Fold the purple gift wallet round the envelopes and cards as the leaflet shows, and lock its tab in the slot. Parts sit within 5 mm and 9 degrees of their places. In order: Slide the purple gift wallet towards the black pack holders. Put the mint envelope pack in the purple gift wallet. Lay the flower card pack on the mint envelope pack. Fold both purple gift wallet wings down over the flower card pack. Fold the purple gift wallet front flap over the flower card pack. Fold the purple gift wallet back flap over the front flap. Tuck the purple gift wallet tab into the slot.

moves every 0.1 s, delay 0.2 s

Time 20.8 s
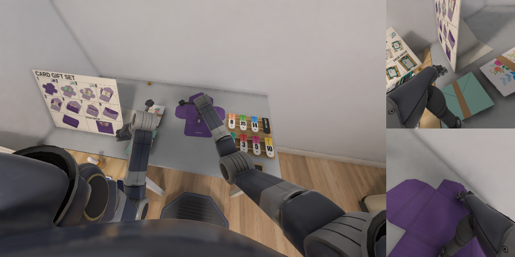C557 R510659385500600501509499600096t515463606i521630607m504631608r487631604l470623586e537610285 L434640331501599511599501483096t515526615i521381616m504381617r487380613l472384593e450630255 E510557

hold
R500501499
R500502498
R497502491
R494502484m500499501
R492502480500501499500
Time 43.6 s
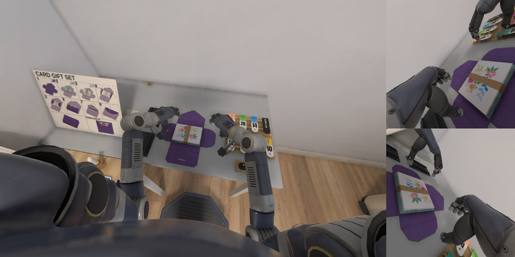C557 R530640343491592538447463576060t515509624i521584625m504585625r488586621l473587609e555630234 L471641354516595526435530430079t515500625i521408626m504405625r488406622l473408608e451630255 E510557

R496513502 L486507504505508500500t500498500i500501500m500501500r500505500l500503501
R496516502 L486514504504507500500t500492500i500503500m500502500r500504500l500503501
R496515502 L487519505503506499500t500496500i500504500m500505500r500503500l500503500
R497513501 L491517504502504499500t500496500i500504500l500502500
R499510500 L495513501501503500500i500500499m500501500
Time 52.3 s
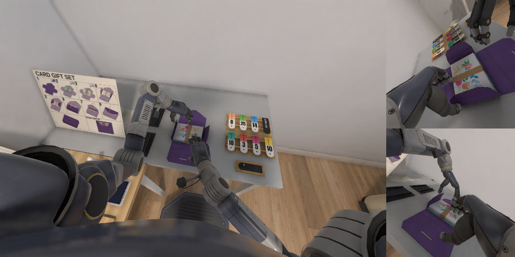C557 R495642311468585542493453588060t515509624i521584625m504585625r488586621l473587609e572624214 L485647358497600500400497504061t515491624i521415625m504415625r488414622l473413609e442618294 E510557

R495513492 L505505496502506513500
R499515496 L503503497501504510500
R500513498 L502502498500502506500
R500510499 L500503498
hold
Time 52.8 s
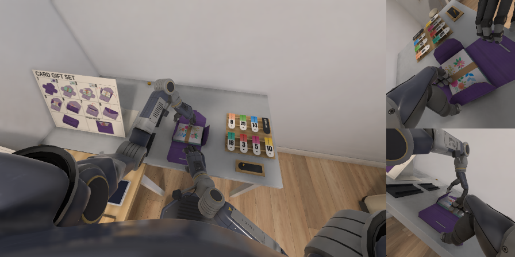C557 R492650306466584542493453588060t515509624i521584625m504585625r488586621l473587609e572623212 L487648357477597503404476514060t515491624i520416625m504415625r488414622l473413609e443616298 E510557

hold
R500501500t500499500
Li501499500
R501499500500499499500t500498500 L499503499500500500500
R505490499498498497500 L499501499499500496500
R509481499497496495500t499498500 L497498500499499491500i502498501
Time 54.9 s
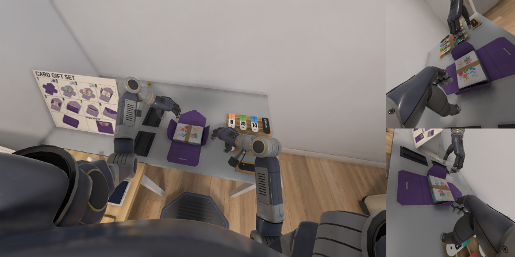C557 R533642326493599511434487574061t515509624i521584625m504585625r488586621l473587609e549630236 L469636359506600507401507491061t515491624i521415626m504415625r488414622l473413609e436620288 E510557

R508499531500493492500 L481497500501494504500
R504499521500495495500 L478500500501494504500
R499500511500497497500 L483505499500496503500
R497501504 L489512500
L492518500
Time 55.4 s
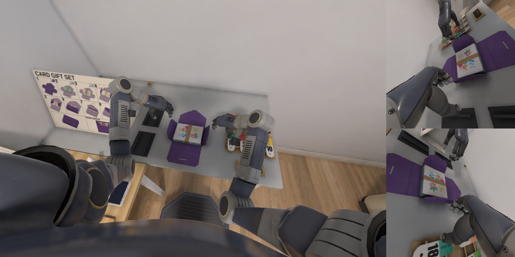C557 R536643341503600508425497566061t515509624i521584625m504585625r488586621l473587609e535625256 L459636359499600508402500482061t515491624i521415626m504415625r488414622l473413609e434620287 E510557

R496500500501499500500 L498517500500501500500
R491502502501497500500 L507511499501503498500
R487502503501496501500 L514504497501504496500
R486500503501497502500 L516500497501504496500
R486499503502497503500 L516499497501504496500
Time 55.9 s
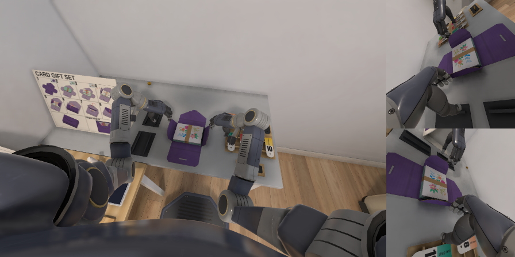C557 R532644342503600509422496563061t515509624i521584625m504585625r488586621l473587609e535624257 L460643359502600509401503485061t515491624i521415626m504415625r488414622l473413609e435622284 E510557

R486499503502496503500 L516499497500504496500i500500499
R486500502502496503500 L515500497500504497500
R486501502503497503500 L515501497501504497500
R486504503503496503500 L516503497501504496500
R487506503503496504500 L515506498500504495500
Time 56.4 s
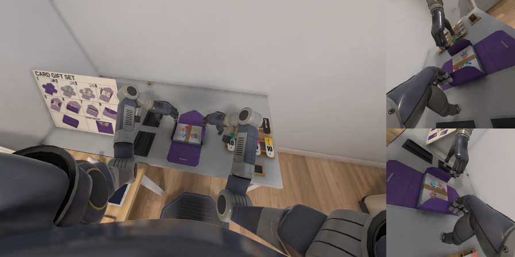C557 R523644344497599513419490557061t515509624i521584625m504585625r488586621l473587609e534624257 L469644358509599509401510493061t515491624i521416625m504415625r488414622l473413609e437622284 E510557

R489508503503495505500 L512509499500505495500
R491511502503495505500 L510510499500505495500i500500501
R494511502503496504500 L508510499500505495500
R497510501502496504500 L505510499501505495500i500499501
R499509500502496503500 L502509500501504496500
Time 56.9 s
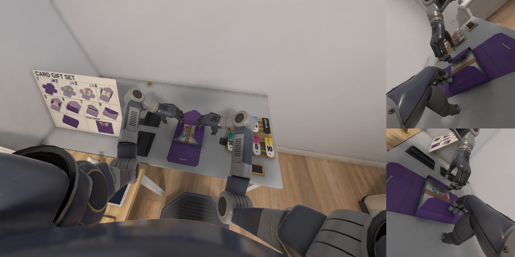C557 R517649346488598517415481549060t515509624i521584625m504585625r488586621l473587609e535625256 L475649358519598507402519502060t515491624i521416626m504415625r488414622l473413609e438622285 E510557

R500508500i501501501 L501508500
R501505499
R501503499 L500502499i500500499
R501503499499500500500i500499500e496499502 L500501499i500501499
Rm500499501
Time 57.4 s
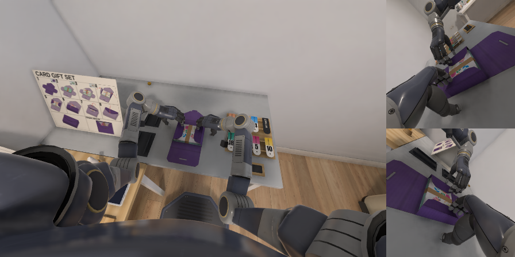C557 R517652347484597519414477545061t515509624i521585626m504586625r488586621l473587609e536625256 L476652358523597508403523505061t515491624i521415626m504415625r488414622l473413609e439622285 E510557

Ri499499499
hold
R502502498m499498501 L499500499
R505502498 L496500500
R507501498 L494500501i500502501
R509502498 L494500501
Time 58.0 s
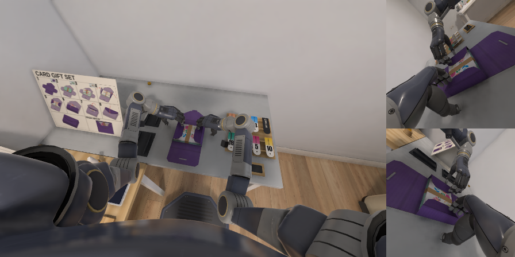C557 R517651347483597519414476545062t515509624i520585625m504587625r488586621l473587609e535625256 L475652358523597508403523505062t515491624i521414625m504415625r488414622l473413609e438622285 E510557

R509502498m500496501 L494500501
R509502498m500495501 L494501501i500503500
R508502498 L496501500m500501500
Rm499495500
hold
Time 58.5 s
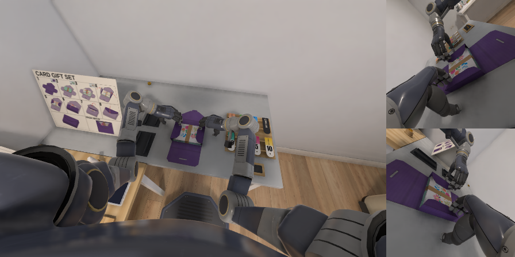C557 R521651346483597519414476545061t515509624i520585625m504586626r488586621l473587609e536625256 L472652359523597508403523505061t515491624i521415626m504415625r488414622l473413609e437622286 E510557

hold
Rm500498500 Li501503500
hold
hold
R502501499m500499500 L500499499
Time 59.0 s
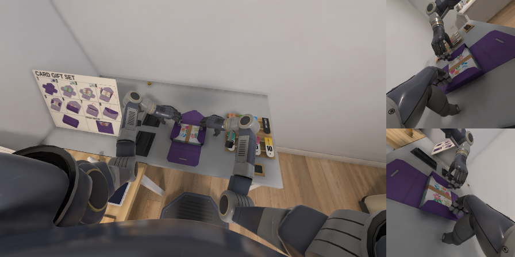C557 R521651346483597519414476545060t515509624i520585625m504583626r488586621l473587609e536625256 L472652359523597508403523505061t515491624i521415625m504415625r488414622l473413609e437622286 E510557

R504493498 L499492499
R506484497500501500500 L498483500i500502500
R508478495500504502500m501500500 L500478501498502501500
R509477492500507505500m500502500 L503479501497503501500i499499500
R507481490500508506500m500502500 L506486501498503501500i500498500
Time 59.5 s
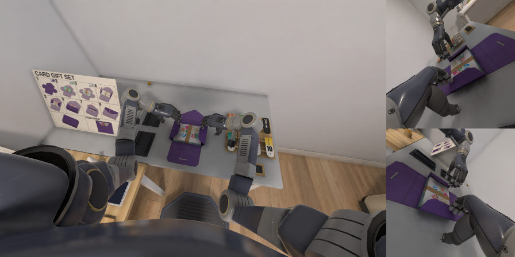C557 R523645345483597519416476548059t515509624i520585625m504582626r488586621l473587609e536625256 L471646359523597506403522506059t515491624i522418625m504416625r488414622l473413609e437620288 E510557

R505485489500508506500 L509493500499502501500i500498500
R501491488499508506500 L515498499499502502500
R497496485499508506500 L520501499499502503500
R494499480500510506500 L521504499499501503500
R492499475500513507500 L519504498500500504500
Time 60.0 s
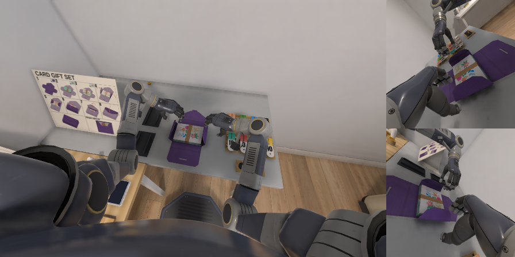C557 R524638339475594521427467560060t515509624i520585625m504584626r488586621l473587609e540628247 L478643359519598502402519510060t515491624i521416625m504416625r488414622l473413609e438618292 E510557

R491498473499514508500 L515504497500500506500
R490498474499513509500 L512504497500500508500
R487500476500512508500e562487467 L512506498500500512500
R484503477500512507500 L514508498500501515500
R477505478500513507500 L512507497500502516500
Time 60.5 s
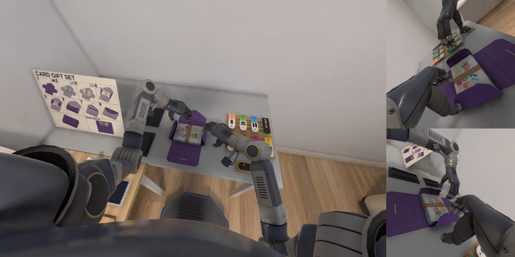C557 R518638326468591527449459576060t515509624i520585625m504584626r488586621l473587609e570627223 L485646359505600501401505510060t515491624i521416625m504416625r488414622l473413609e441618294 E510557

R471507478500513506500 L508506497501503515500
R469507478500513506500 L505505497502503513500
R470507479500513506500 L503503497502502510500t499500500
R472507480500512505500 L502502498501501507500
R475507481500512505500 Li500499500
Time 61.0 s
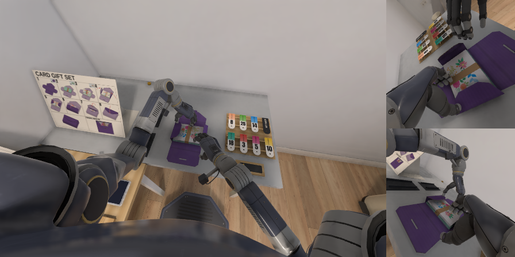C557 R504642315466587536475455586060t515509624i520585625m504584626r488586621l473587609e575623213 L488649358479598503403479514060t515491624i521416625m504416625r488414622l473413609e444616298 E510557

R479507484500511505500
R485506489501508504500
R491507493500505502500 Li500497500
R496512495500502501500
R499514497
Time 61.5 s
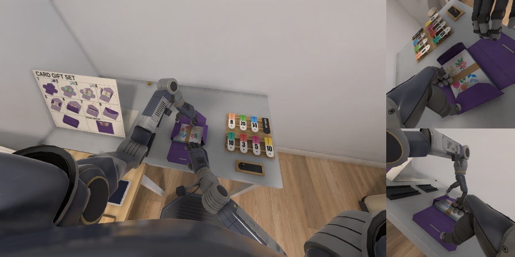C557 R494646308466584542493454588060t515509624i520585625m504584626r488586621l473587609e571623209 L489649358477597503404476514060t515491624i521417625m504416625r488414622l473413609e444615299 E510557

R500513498 Li500497500
R500509499
Lt501500500i500496501
hold
Rt500499500
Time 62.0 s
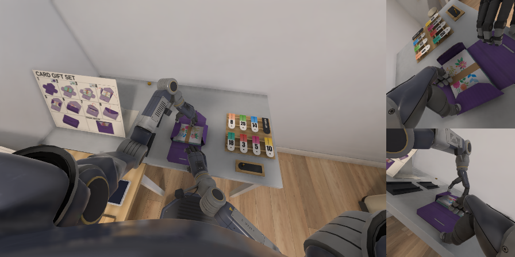C557 R494651307466584542494453588059t515510624i520585625m504584626r488586621l473587609e570623208 L489649358477597503404476514060t515491624i521417625m504416625r488414622l473413609e444615299 E510557

Rt500498500 Li500495500
hold
R500501501t500497500
R501501504
R502501506
R502501506 Li501495500
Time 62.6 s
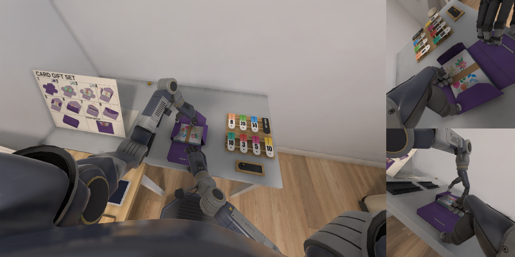C557 R494651308466584542494453588060t516509624i520585625m504584626r488586621l473587609e570623209 L489649358477597503404477514060t515491624i521416626m504416625r488414622l473413609e444615300 E510557

R501500505 Li501494500
R501498503
R501493502t498499500 Lt499500500
R501487502 Li500494499
R501483503t498501500
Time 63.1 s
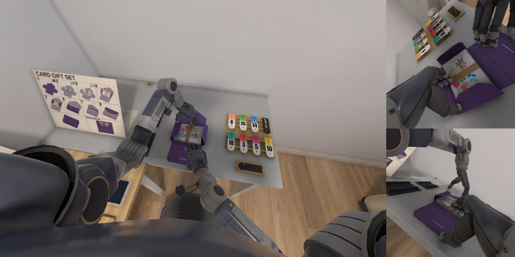C557 R495650310466584542494454588062t516507624i520585625m504584626r488586621l473587609e570623210 L489649358477597503404477514061t515491624i521416626m504416625r488414622l473413609e444615299 E510557

R501482505
R501483507t498503500
R502484509t498504500 Lt500499500
R503486509t498506500
R503491506500501500500t498508500 Li500495501
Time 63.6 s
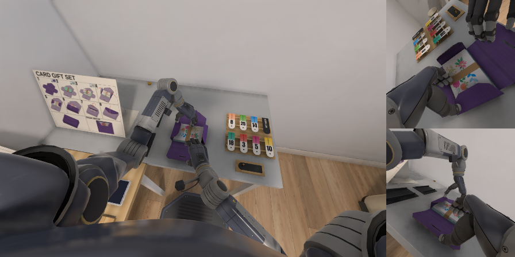C557 R495641313466584542494454588066t515504624i520585625m504584626r488586621l473587609e569625213 L489649358477597503404476514061t515491624i521415625m504416625r488414622l473413609e444615299 E510557

R503496501501503499500
R504500495501506499500t498508500
R506503489501508499500t498507500
R507503486502509499500 Li501495500
R506503486501510499500
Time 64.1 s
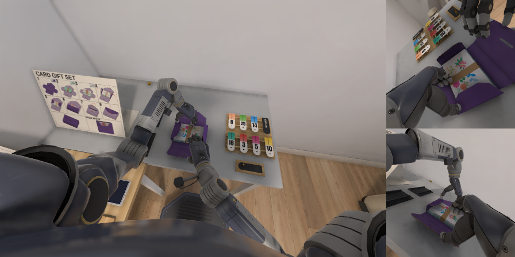C557 R497639312470584545500453588058t515511624i520585625m504584626r488586621l473587609e569625213 L489649358477597503404477514061t515491624i521415626m504416625r488414622l473413609e444615299 E510557

R505505489501509499500t500498500
R504507493501508499500t501496500
R505509495500509500500
R506512495500511500500
R507516494501513499500
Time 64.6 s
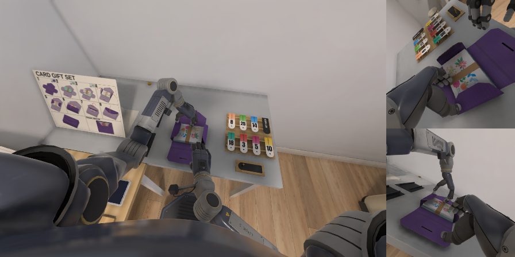C557 R501642307480584551515452586059t515510624i520585625m504584626r488586621l473587609e570624211 L489649358477597503404477514061t515491624i521415626m504416625r488414622l473413609e444615299 E510557

R507517494501514499500
R506514496500512499500
R506509498500510499500
R506504503500510499500
R506501508499512499500
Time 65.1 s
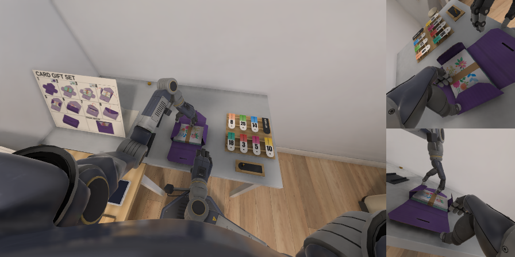C557 R505649305493583555534450580060t515510624i520585625m504584626r488586621l473587609e567626216 L489649358477597503404477514061t515491624i521415626m504416625r488414622l473413609e444615299 E510557

R507500513499515499500
R508499516499516499500 Li500495499
R509498519499517500500
R508498519498516501500t505508501
R506497515499512501500t506510501
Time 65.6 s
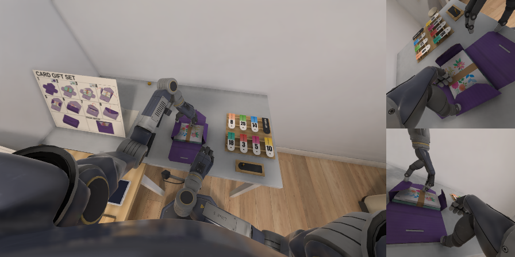C557 R509650312509584553554451568067t511502624i520585625m504584626r488586621l473587609e560630233 L489649359477597503404477514061t515491624i520414625m504416625r488414622l473413609e444615299 E510557

R504496511499509502500t507511501 Li502497501
R504494509497507502500t508511501 Lt501500500
R503492509495506503500t509511500 Li502498501
R504489510494507505500
R505488511493508506500t509509500
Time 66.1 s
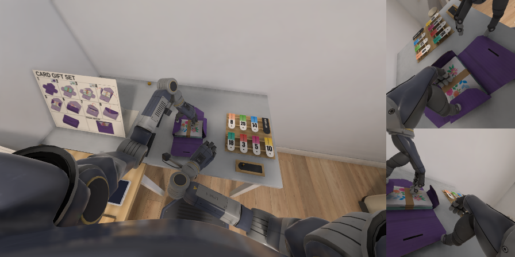C557 R512647318515588545567457561062t511507624i520585625m504584626r488586621l473587609e556630245 L489649359477597504404477514061t515491624i521414625m504416625r488414622l473413609e444615299 E510557

R504490512491506507500t509507500
R504493512490504508500
R504495511490503509500t501500500 Li501497500
R504497510490501510500t496495500
R504498511490499511500t495494500 Lt499500500
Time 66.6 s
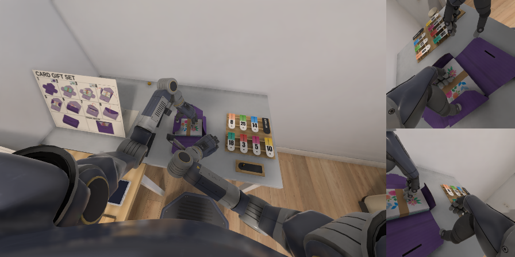C557 R514643323506596528577478559054t520515624i520585625m504584626r488586621l473587609e553628254 L489649358477597503404477514061t516491624i521415626m504416625r488414622l473413609e444615299 E510557

R504498512489496512500t496495500 Li501498500
R503499512490492511500
R502501512491489510500
R501501511491487509500 Li500498500
R499500511493486508500
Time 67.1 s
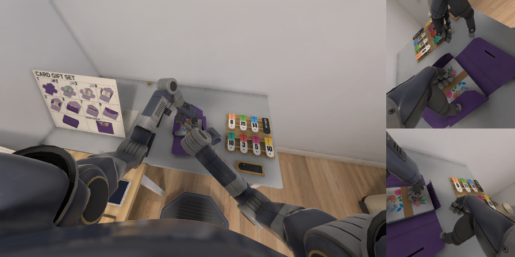C557 R515643329484598507572506569060t515509624i520585625m504584626r488586621l473587609e553627257 L489649358477597503404477514061t515491624i522415625m504416625r488414622l473413609e444615299 E510557

R498501510494485506500
R498501510495484504500
R498500511496483503500
R497501510497484502500
R497501510498487501500i501502501
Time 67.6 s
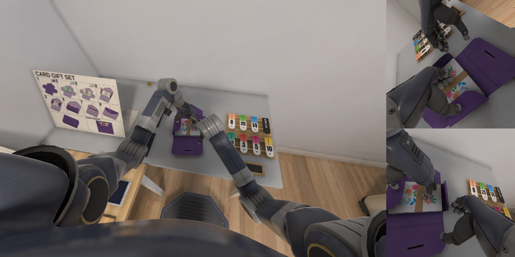C557 R514643334475596489547522585060t515509624i520583625m504584626r488586621l473587609e555626261 L489649358477597503404477514061t515491624i521415625m504416625r488414622l473413609e444615299 E510557

R499501510500490500500
R500501510503495499500
R501502510505499498500
R501503508506501497500
R500504505507502495500
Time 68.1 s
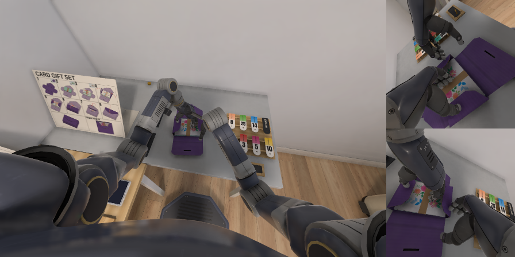C557 R513644340478597487534520592061t515509624i521585626m504584626r488586621l473587609e555625264 L489649358477597503404477514061t515491624i521415625m504416625r488414622l473413609e444615299 E510557

R499504502507501494500i500500499
R499503501506500495500 Li500498501
R500502500505499495500
R501502499503499495500
R502502499502499495500
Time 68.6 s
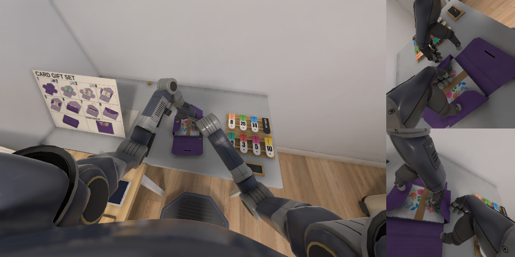C557 R513646343487599499536506593060t515509624i521585625m504584626r488586621l473587609e555626262 L489648358477597503404477514061t515491624i521415626m504416625r488414622l473413609e444615299 E510557

R502502499501499496500
Li501498500
Ri500500501
hold
Li501498499
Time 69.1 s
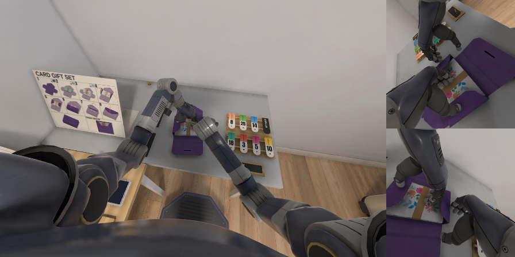C557 R514647342493600500535502594060t515509624i521585625m504584626r488586621l473587609e555626261 L489648358477597503404477514061t515491624i521416626m504416625r488414622l473413609e444615299 E510557

hold
hold
Li500498500
hold
R502499499 L499502498500500500500m500499500
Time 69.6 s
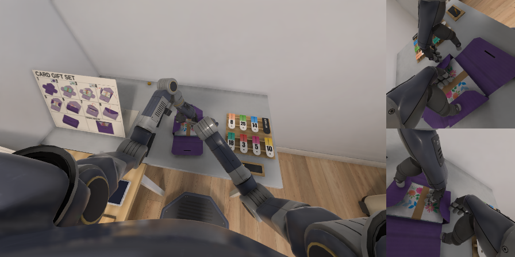C557 R514647342493600500535502594060t515509624i521584626m504584626r488586621l473587609e555626261 L489649358477597503404477514061t515491624i521415625m504416625r488414622l473413609e444615299 E510557

R509497497 L498500499499500496500i500498501
R514495495i500500499 L497497499498499491500
R512495493500499499500 L495495499499498489500
R507497490501497499500 L492493500500498489500t501500500i500502500
R502499482501495499500 L486492502500497487500
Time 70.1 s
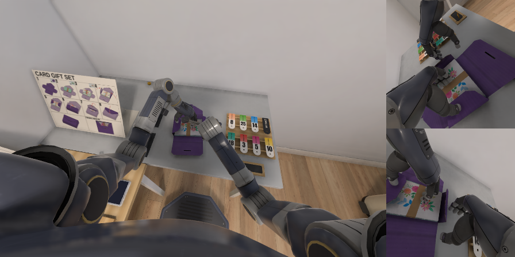C557 R519645340493600500534502594060t515509624i521584625m504584626r488586621l473587609e556627258 L488648358488599501402487513062t514491624i521413626m504415625r488414622l473413609e443616296 E510557

R499500476501494499500 L481492502499496486500
R497501476500494499500 L482493501499497487500
R495502480500495499500 L486494502500497490500
R492502487500495499500 L489496505500497493500
R486503493500494499500 L492497508500496495500
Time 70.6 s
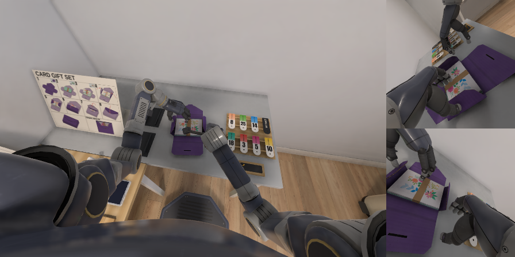C557 R518646330495600501524500597060t515509624i521584625m504584626r488586621l473587609e557629247 L480644359511599501401511507061t515491624i521415626m504415625r488414622l473413609e439618293 E510557

R478505497500493498500 L495498511501496497500e495497504
R471507498500492498500 L498500513501496499500
R466508499500491498500 L503502514501495502500
R466508500500490498500 L508502512501496504500
R471506502500493498500 L509502506500498506500
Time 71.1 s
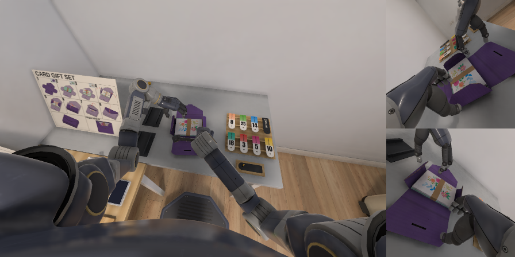C557 R505649328498600500510500599060t515509624i521584625m504584626r488586621l473587609e556628252 L479644366515599503401515499061t515491624i521415626m504415625r488414622l473413609e438617295 E510557

R477505503500496499500 L509502502499500507500
R484503504 L512504499499501510500
R490502505 L515505498499501513500
R496501505 L514504499498500512500
R500500505 L510503499498500510500t499500500
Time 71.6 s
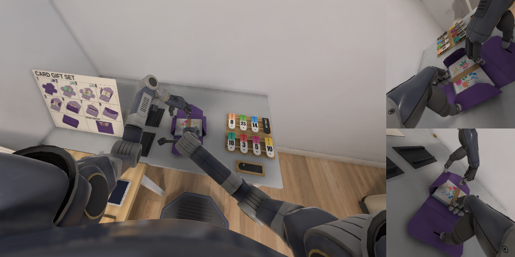C557 R493652330501600500503500600060t515509624i521584625m504584626r488586621l473587609e553626260 L484646368498600501400498499062t515491624i521415626m504415625r488414622l473413609e441614299 E510557

R501499505 L506502498
R501499504
R501500502
R501499499 L500499499t501499500
R502496491m500501500
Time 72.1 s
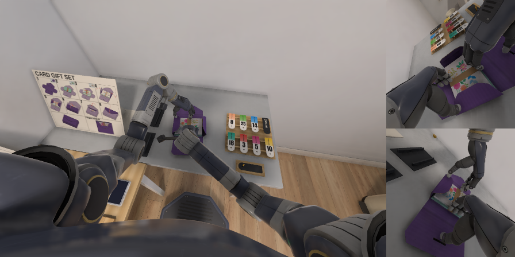C557 R493652333500600500503500600060t515509624i521584625m504584625r488586621l473587609e552626262 L486647367489599499401489499062t514492624i521415626m504415625r488414622l473413609e442613301 E510557

R504493485501500501500 L500500499500500501500
R505493486504501502500 L501503499500500505500
R505494489508501503500 L503506499500500508500
R507495489512502505500 L503507499500500508500
R508495487516503506500 L502505499501500507500
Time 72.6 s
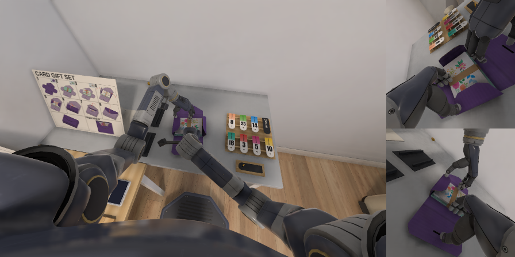C557 R495649328498600506504494600061t515509624i521584625m504585625r488586621l473587609e555628254 L486649368483598499402483499061t515491624i521415626m504415625r488414622l473413609e443612302 E510557

R509495485517503506500 L500505499501500505500
R509495485517503506500
R509495486517503506500
R508496486516503506500
R507497487513502505500 L498506499i500498500
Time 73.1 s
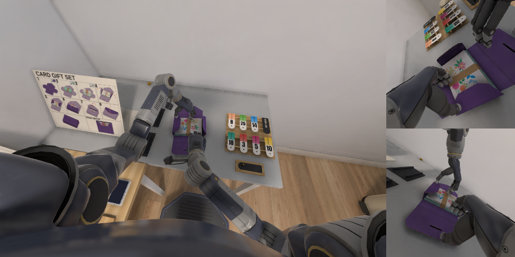C557 R499646322487592537512464593061t515509624i521584625m504585625r488586621l473587609e560629228 L487649368478597500403478499060t515491624i521417625m504415625r488414622l473413609e444611304 E510557

R505499490510502504500
R503505495507501503500 Lt499500500i499497500
R501511497 Lm500500501
R500514498501500500500
R500512499
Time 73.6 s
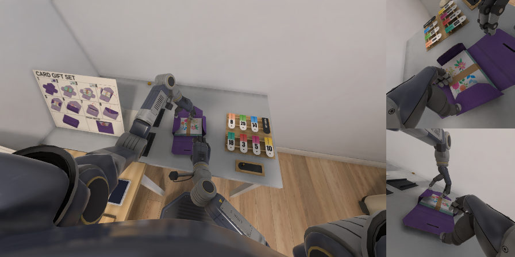C557 R501647318482584552517451585061t515509624i521584625m504585625r488586621l473587609e562626214 L487649368478597500403478499060t515491624i521417625m504415625r488414622l473413609e444611304 E510557

R500507499 Li499496501
hold
R500500500
hold
Li499495500
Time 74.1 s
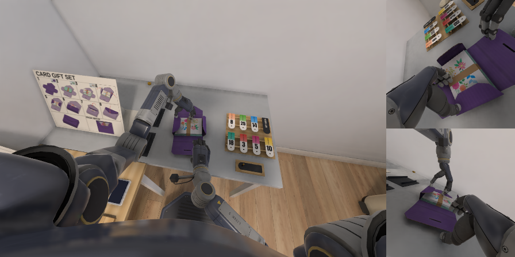C557 R501650318483583552517450585061t515509624i521584625m504585625r488586621l473587609e562626213 L487649368478598500402478499060t515491624i521417626m504415626r488414622l473413609e444611304 E510557

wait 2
R500500501
Li500494500
R500500500
hold
Li499494499
R500500501
R500500503 Lm500501499
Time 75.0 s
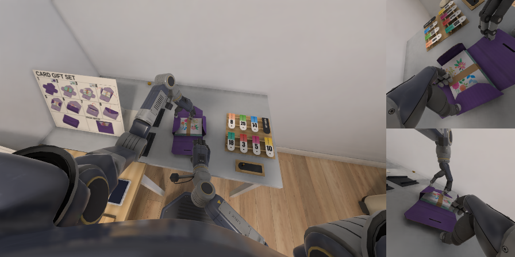C557 R502650318483584552517450585061t515509624i521584625m504585625r488586621l473587609e562626214 L487649368478598500402478499061t515491624i521416626m504415626r488414622l473413609e444611304 E510557

R500500505
R501500505 Lt501500500i500494500
R501498504
R500494503 Lm500499501
R500492502 Li500495501
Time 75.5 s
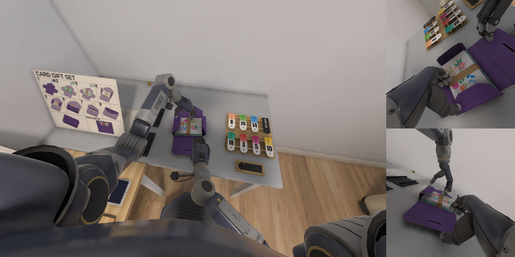C557 R502650320483584552517450585061t515509624i521584625m504585625r488586621l473587609e562626215 L487649368478597500403478499061t515491624i521415625m504416625r488414622l473413609e444611304 E510557

R500492502t500502500
R500491503
R501489504
R501488506
R500487507t501503501
